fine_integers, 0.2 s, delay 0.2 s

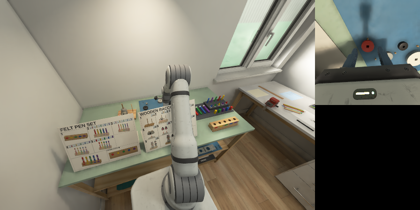R 619 -150 59, 0 1 -100, 93 -36 0, 53. Base. Camera 3 123 755, 70 -23 -68, -31 -95 0
61884,-15028,5883,-25885,-17716,-53,5271,0,0,0

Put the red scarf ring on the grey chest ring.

61853,-15270,4829,-25937,-17754,65,5271,4,-1,1
